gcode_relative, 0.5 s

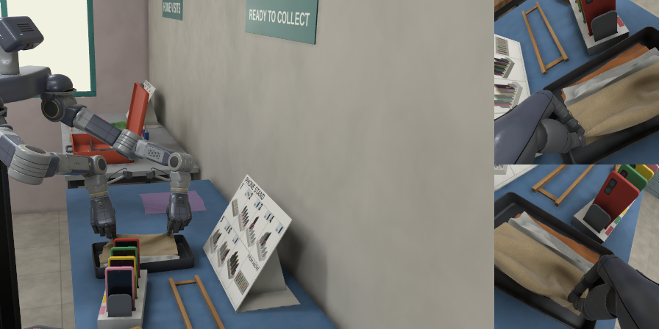R 431 -102 77, -1 35 -94, 49 -82 -31, 0, tips 6 45 123, 18 47 124, 6 45 65, -10 42 58, -22 41 53. L 593 -16 75, -30 17 -94, -48 82 31, 0, tips 13 -38 126, 17 -51 125, 6 -45 64, -10 -43 57, -22 -41 51. Base. Camera 1176 -1644 820, -19 94 -28, 98 21 4

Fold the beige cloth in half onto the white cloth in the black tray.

T1 G91 G1 X-1.6 Y2.0 Z-16.0 A0.7 B0.2 C0.0 S0.0
T2 G91 G1 X-1.4 Y2.5 Z-14.3 A0.7 B0.4 C0.0 S0.1
